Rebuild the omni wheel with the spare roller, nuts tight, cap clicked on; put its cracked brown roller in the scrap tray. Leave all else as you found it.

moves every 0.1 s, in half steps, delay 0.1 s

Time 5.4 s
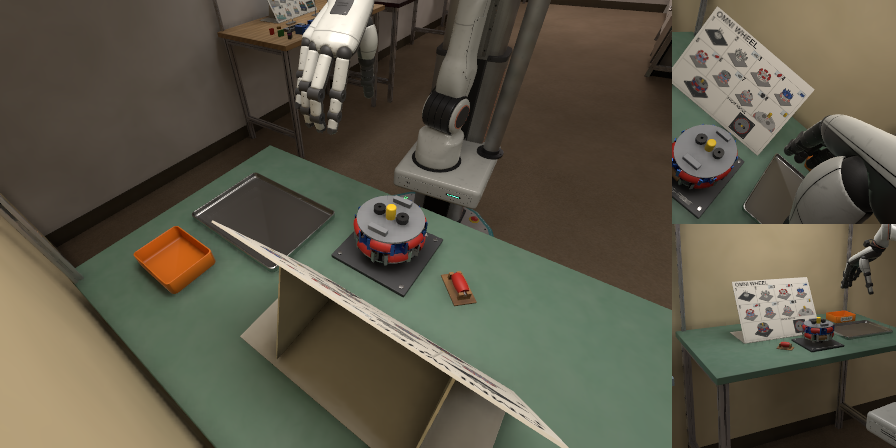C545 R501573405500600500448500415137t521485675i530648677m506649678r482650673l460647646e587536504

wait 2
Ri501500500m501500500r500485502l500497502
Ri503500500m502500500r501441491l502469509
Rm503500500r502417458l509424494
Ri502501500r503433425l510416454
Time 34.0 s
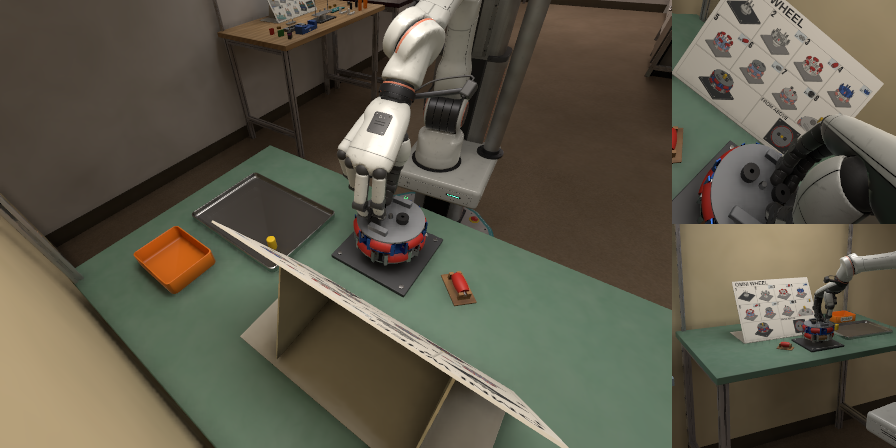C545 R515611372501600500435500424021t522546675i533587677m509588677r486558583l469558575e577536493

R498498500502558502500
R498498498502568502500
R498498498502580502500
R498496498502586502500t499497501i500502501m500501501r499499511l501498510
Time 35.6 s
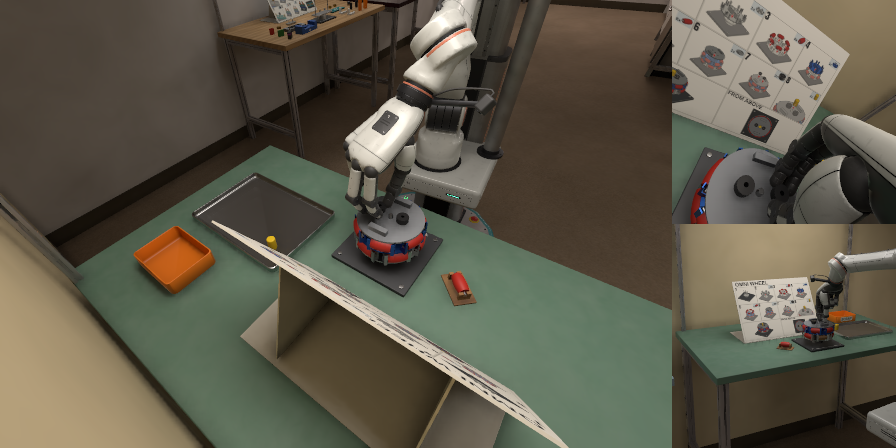C545 R515610372500600501425501434014t521550675i533584677m508585676r486559581l469559573e577536492

R500502502498446498500
R500502502498448498500
R500502502498450498500
R500502502498450498500
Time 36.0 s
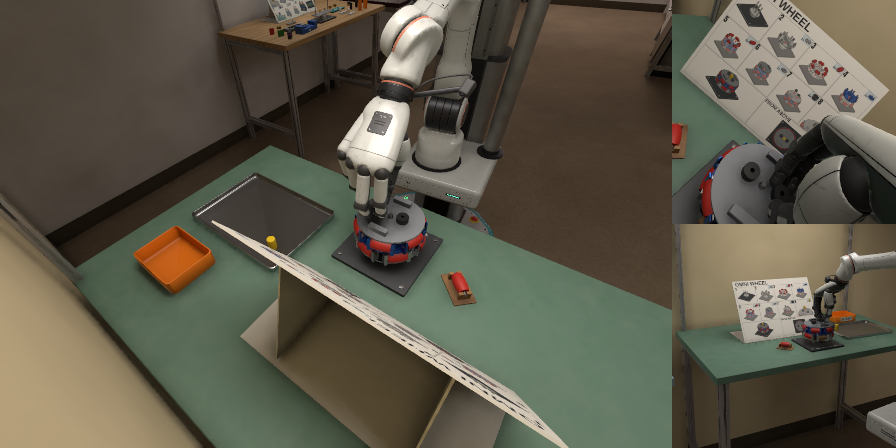C545 R514610372500600501456501410014t521550675i533584677m508585677r485560580l469559573e576536492

R500502502498454498500t502509498i499496499m500496499r500501499
R500502500498474498500t500502500i500499500m500499500r500500499
R500502500498498498500t500499500i500501500m500501500r500499500
R502502502500524498500i500502500m500502500r500499500
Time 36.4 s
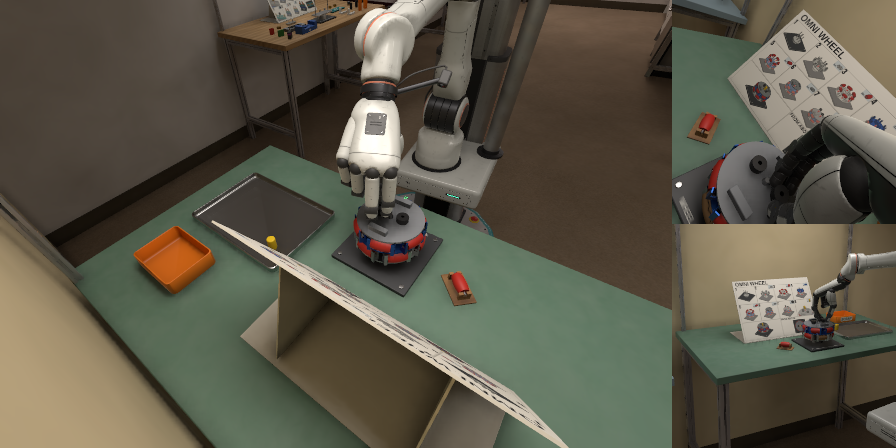C545 R514610372499600500481500402015t521548676i533584677m508585677r486561580l469559572e575536490

R502502502500544500500t500499499i500503500m500503500
R500500500500552500500t500498500r500501500
R500498500500554502500t500498500i500502500m500502500
R500498500500554502500t500499500m500501500
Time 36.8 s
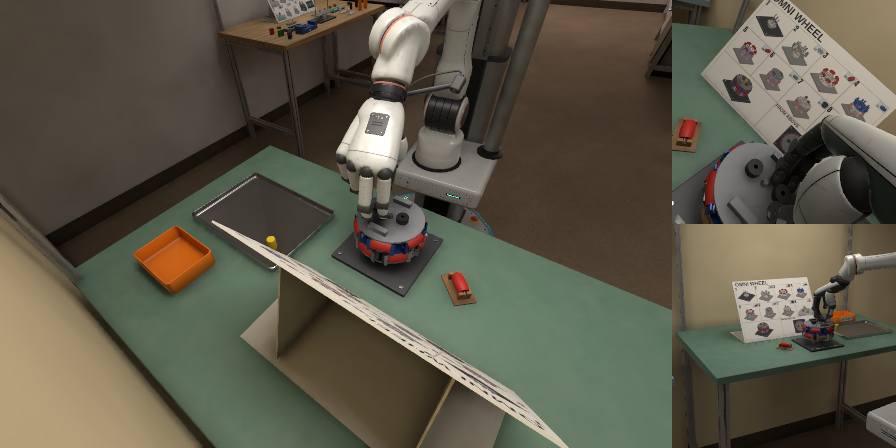C545 R514611372501600500455501411019t520547675i533586677m508588677r486560580l469559572e577536493

R500498500500554502500m500500499
R500498500500554502500m500499500
R500498500502558502500t500499500i500502500m500500501r500499502l500499502
R500498500502570502500l501498503
